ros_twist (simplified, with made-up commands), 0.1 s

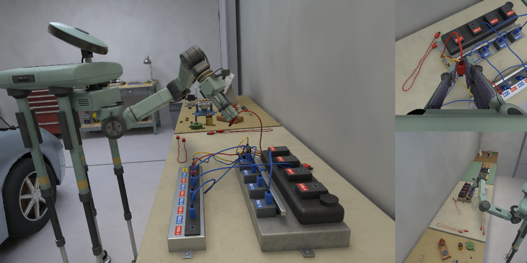R 824 -140 237, 57 -13 -81, -22 -97 0, 18. Base. Camera 976 -1020 447, -29 91 -29, 96 28 -8

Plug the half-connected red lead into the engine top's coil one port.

twist: {linear: {x: 0.162, y: -0.069, z: 0.021}, angular: {x: -0.09, y: -0.55, z: 0.52}}
gripper: {position: 0.000}
cmd_vel: {linear: {x: 0.000, y: 0.000}, angular: {z: 0.00}}
